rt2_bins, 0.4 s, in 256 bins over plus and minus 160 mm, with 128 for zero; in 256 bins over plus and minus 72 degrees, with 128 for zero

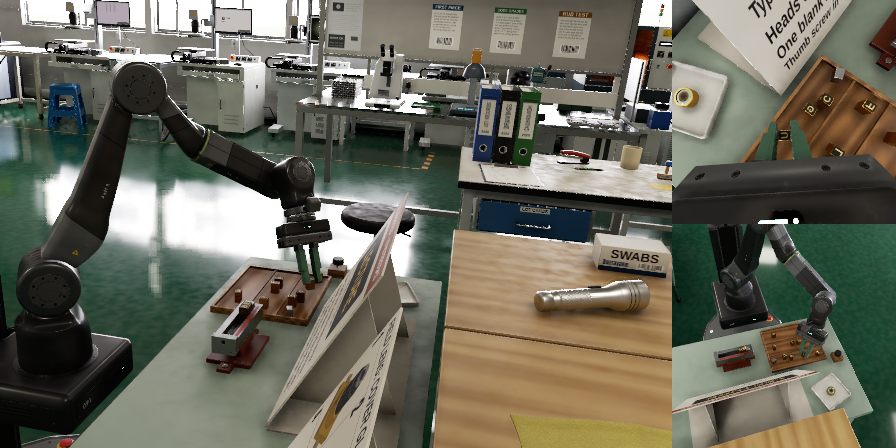R 571 160 44, 31 -35 -88, -76 -65 0, 16. Camera 833 -1041 577, -17 93 -32, 98 19 6

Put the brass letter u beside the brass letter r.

0 120 99 173 128 128 118 227
